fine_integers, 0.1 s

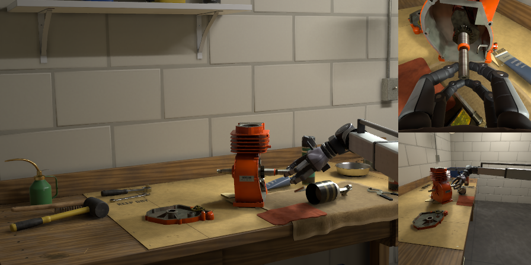R 566 -838 97, 80 7 -60, 15 -98 9, 10, tips 17 -14 145, 18 13 145, -18 5 145, -18 -5 145. Camera 246 1074 531, 32 -94 -14, -95 -32 -2
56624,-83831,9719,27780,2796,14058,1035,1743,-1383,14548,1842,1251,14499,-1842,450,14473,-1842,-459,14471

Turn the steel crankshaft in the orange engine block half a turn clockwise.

56409,-83569,9958,29846,1268,14712,0,1842,1430,12941,1842,-2498,12149,-1842,-3100,11823,-1842,3091,11821
